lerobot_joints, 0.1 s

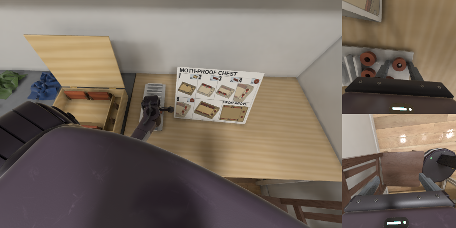R joints -3 2 91 98 18 -101 -133, 29 -610 912, 0 0 -100, -42 91 0, 110. L joints -10 -3 3 97 30 -86 81, 383 268 826, 0 -1 -100, -91 -42 0, 52. Torso joints 875. Base. Head 27 61. Camera 110 29 1568, 43 23 -87, 46 -89 0
{"right_j1.pos": -3.2, "right_j2.pos": 1.9, "right_j3.pos": 90.8, "right_j4.pos": 98.2, "right_j5.pos": 17.8, "right_j6.pos": -100.7, "right_j7.pos": -133.3, "right_grip.pos": 100, "left_j1.pos": -10.1, "left_j2.pos": -3.0, "left_j3.pos": 3.4, "left_j4.pos": 96.9, "left_j5.pos": 30.5, "left_j6.pos": -86.0, "left_j7.pos": 80.8, "left_grip.pos": 47, "t1.pos": 875.0, "forward.pos": 0.0, "left.pos": 0.0, "turn_left.pos": 0.0, "pan.pos": 27.5, "tilt.pos": 60.9}

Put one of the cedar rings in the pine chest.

{"right_j1.pos": -3.2, "right_j2.pos": 1.9, "right_j3.pos": 90.8, "right_j4.pos": 98.2, "right_j5.pos": 17.8, "right_j6.pos": -100.7, "right_j7.pos": -133.3, "right_grip.pos": 100, "left_j1.pos": -10.3, "left_j2.pos": -3.0, "left_j3.pos": 3.2, "left_j4.pos": 97.0, "left_j5.pos": 30.5, "left_j6.pos": -85.5, "left_j7.pos": 80.9, "left_grip.pos": 11, "t1.pos": 875.0, "forward.pos": 0.0, "left.pos": 0.0, "turn_left.pos": 0.0, "pan.pos": 27.5, "tilt.pos": 60.9}
